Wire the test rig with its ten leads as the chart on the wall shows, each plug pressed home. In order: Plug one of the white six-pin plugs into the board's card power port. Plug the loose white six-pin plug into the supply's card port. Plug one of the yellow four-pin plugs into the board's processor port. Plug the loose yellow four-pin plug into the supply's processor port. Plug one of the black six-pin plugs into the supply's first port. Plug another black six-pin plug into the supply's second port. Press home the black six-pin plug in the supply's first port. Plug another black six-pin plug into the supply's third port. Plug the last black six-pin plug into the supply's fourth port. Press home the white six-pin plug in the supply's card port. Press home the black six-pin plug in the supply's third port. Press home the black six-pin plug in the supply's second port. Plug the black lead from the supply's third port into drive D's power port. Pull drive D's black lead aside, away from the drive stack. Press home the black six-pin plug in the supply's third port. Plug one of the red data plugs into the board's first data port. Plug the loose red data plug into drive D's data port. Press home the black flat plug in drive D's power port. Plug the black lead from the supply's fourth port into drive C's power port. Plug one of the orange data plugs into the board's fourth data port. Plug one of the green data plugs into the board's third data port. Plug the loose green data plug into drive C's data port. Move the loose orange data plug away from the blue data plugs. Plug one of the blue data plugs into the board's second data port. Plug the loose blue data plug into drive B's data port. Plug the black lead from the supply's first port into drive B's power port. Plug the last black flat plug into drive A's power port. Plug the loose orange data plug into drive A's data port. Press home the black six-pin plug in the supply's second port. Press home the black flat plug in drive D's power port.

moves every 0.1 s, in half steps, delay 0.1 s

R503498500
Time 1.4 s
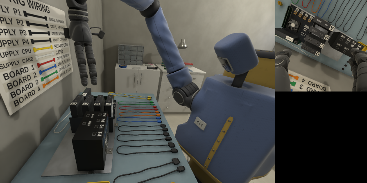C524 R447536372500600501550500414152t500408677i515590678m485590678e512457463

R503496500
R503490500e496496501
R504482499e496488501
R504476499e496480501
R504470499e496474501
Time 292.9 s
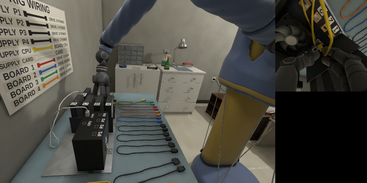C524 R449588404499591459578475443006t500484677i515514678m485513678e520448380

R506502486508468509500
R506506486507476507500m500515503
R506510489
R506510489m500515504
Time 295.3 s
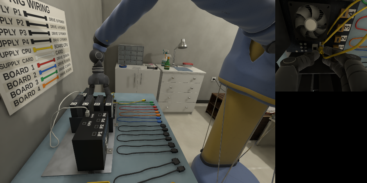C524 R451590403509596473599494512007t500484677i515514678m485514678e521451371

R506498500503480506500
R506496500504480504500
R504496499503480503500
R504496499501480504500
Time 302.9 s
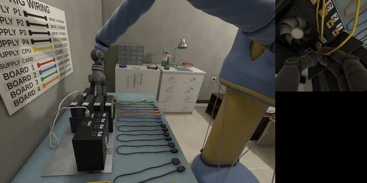C524 R445587403502592460579474444000t500492675i515511678m485505677e519449383

R503508500
R501510501
hold
hold
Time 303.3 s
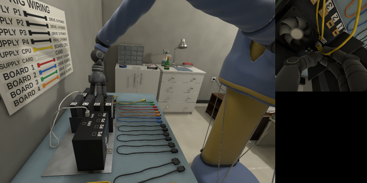C524 R445588403502592460579474444000t500493675i515512678m485505677e519450383

hold
R501510501
R500512503
R500514503
R500516503
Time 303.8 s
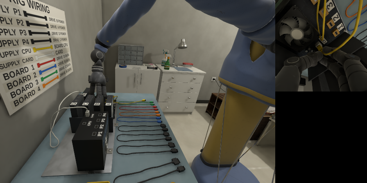C524 R445588403502592460579474445000t500494675i515513678m485506677e519450383

R500516503
hold
hold
hold
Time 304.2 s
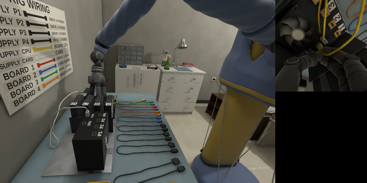C524 R445589403502592460579474445000t500493675i515513678m485506677e519451384

R503504500
R504500501
R504498501
R503496503
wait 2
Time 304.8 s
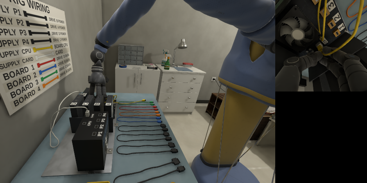C524 R445588403502592460579474444000t500493675i515512678m485505677e519450383

R503498500
R504498501t500500499i500497499m500500499
R507496502t500493501i500503500m500508501
R507492502t500486501i500509500m500515501
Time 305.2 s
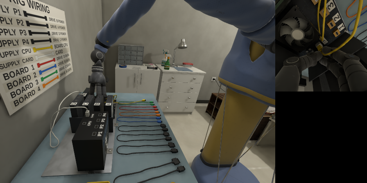C524 R445588403502592460579474444000t500491675i515512678m485506677e519450383

R508484503t500486501i500511500m500516501
R508472503t500489500
R507460502t500495500e503486506
R503442503t500499500
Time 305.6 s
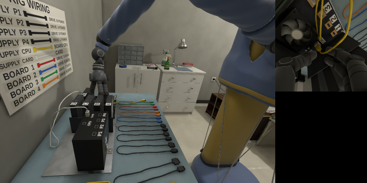C524 R446585404502592460579474444023t500476676i515522678m485522678e520448382

R501428504
R501418507
R500418508
R501448504
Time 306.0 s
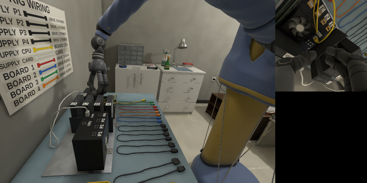C524 R446569405502592461579475444024t500476676i515522678m485523678e523439380

R501480501
hold
hold
hold
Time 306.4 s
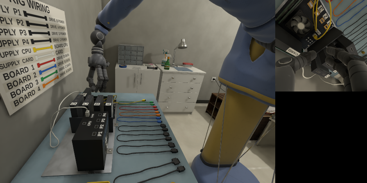C524 R446565405502592460579474444024t500476676i515522678m485523678e524437380

hold
hold
R504496501
hold
hold
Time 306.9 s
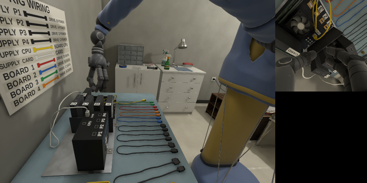C524 R446565405502592460579474444024t500476676i515522678m485523678e524436380

Rt500499500
Rt500490504i500510503m500510503
Rt500473507i500532506m500532506
Rt500447504i500547504m500547504
Rt500445497i500555497m500555497
Rt500462493i500538494m500539493
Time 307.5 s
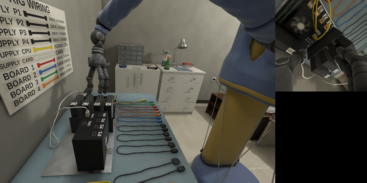C524 R446565405502592460579474444103t500436684i515561684m485561684e524436380

Rt500482494i500521495m500520494
hold
Rt500497499
R504498501500498500500t500503500i500496500m500496500
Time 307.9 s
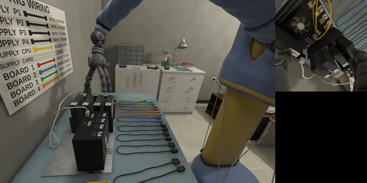C524 R446565405502592460579474444152t500409677i515591678m485590678e524436380

R515504510503484500500t500512500i500488500m500488500
R527510519506470500500m500488500
R531512523506462500500t500510499i500490499m500489500
R531512523506462503500t500507499i500490499m500489499e491520508
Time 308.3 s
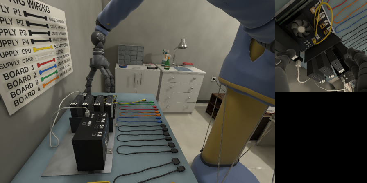C524 R450567408508593464587476456136t500420677i515579679m485577678e523438379

R532512522506462503500t500506500i500489500m500489500e496506513
R535510522507462502500t500506500i500488500m500488500e496510504
R534510523507462502500t500507500i500488500m500487500
R532512524506462503500t500508500i500488500m500488500
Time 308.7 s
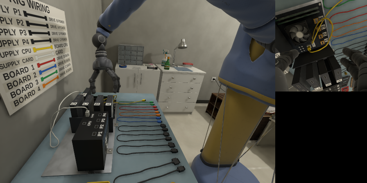C524 R457570413516594471596479482113t500428677i515565678m485563678e523439379

R534514523506462503500t500508500i500488500m500488500e496518487
R534512523506462503500t500509500i500488500m500488497e500504492
R532510522507462504500t500509500i500488496m500488493e502502487
R535512522507462504500t500510500i500488490m500487487e502510479
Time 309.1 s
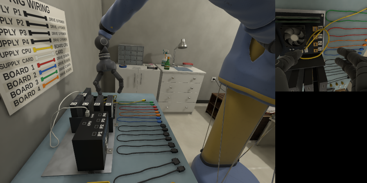C524 R464573418520596480598482510087t500439677i515550678m485547676e524439374

R534512523507462504500t500510500i500487483m500487486e500518472
R532512522504462504500t500510499i500489487m500489490
R534512523504462504500t500511491i500490492m500490495
R535512524504462504500t500512486i500490498m500492498
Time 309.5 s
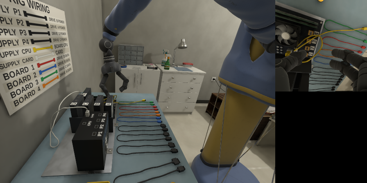C524 R471577423521597489592484537058t500451676i515533661m485531661e525440367

R534512523504464507500t500512484i500494499
R534512523503464506500t500511490i500495500m500496500
R535512524503462506500t500508495i500497500
R535512524503462506500t500506499
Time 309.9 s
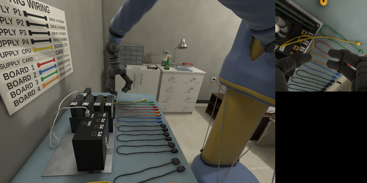C524 R478580428519598497579487561035t500467659i515525660m485524660e527443359

R535512524503462506500t500505500
R536512523501462507500t500505501
R535512524501462507500t500504499i500499499m500498499
R534512523500462506500t500502500i500499500m500499500
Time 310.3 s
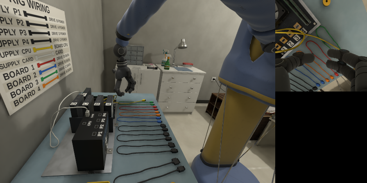C524 R485583433514599503558490581027t500474659i515523660m485523660e529446351

R534512526500462506500t500502499i500497499m500498499
R534512526498464507500t500501500i500500501m500501500
R535512524498464507500i500501500
R535512524500462506500t500500501
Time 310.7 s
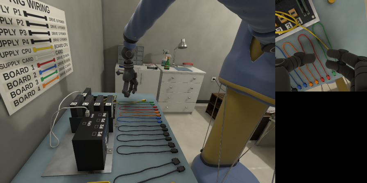C524 R492587438508600505534492594024t500476658i515522660m485522660e529449348

R535514524498462507500
R534514526497462506500
R535514527497462506500
R535512527497462506500
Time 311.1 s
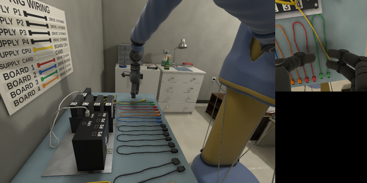C524 R498590443502600505506495600025t500476659i515523660m485523660e528453347

R534512526496462504500
R535512524496464504500
R535514527496464504500
R535514527496462504500
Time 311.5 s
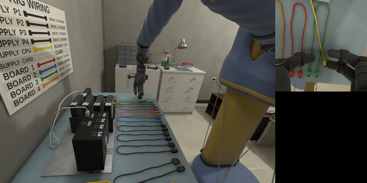C524 R506593448498600503478497597025t500476659i515523660m485523660e526457351

R534512526494462503500
R532512524494466503500
R521506516496478501500
hold
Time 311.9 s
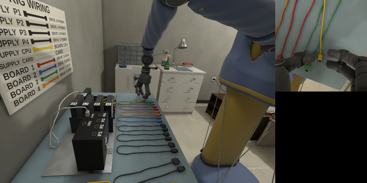C524 R512597453496600498453499588025t500476659i515523660m485523660e522461358

hold
hold
hold
hold
R500500500
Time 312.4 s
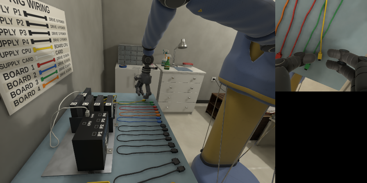C524 R512597453496600498452500588025t500476659i515523660m485523660e522462359

hold
R501498501
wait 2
R503520500499500501500t500501499
R506542500t500501499i500499500m500499500
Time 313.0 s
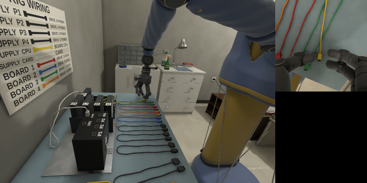C524 R512597453496600498452500588025t500476659i515523660m485523660e522462359

R506540500t500501500
R504524501
R503514500
R503510500
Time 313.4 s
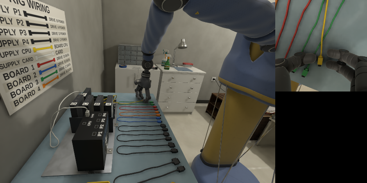C524 R513605453495600497452500588023t500477658i515522660m485522660e521464362

R503506500
Rt500499501
hold
hold
Rt500503502i500495501m500496501
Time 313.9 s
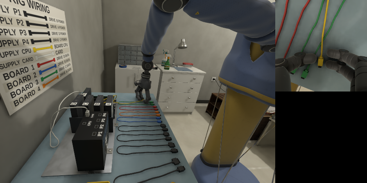C524 R513606453495600497452500588022t500477657i515522660m485522659e520465363

hold
Rt500498501i500495500m500496500
Rt500497501i500494500m500495500
Ri500494500m500495500
